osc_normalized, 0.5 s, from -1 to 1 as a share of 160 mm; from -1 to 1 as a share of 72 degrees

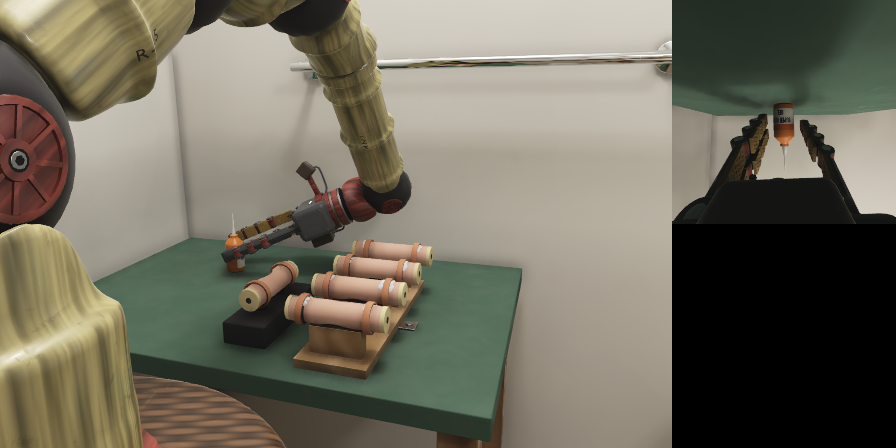R 735 -41 41, 13 92 -38, -99 14 -1, 52. Camera -233 -183 336, 97 -3 -26, -4 -100 -2

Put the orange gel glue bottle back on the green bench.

[-0.042, -0.044, 0.523, -0.068, 0.007, -0.002, -0.06]
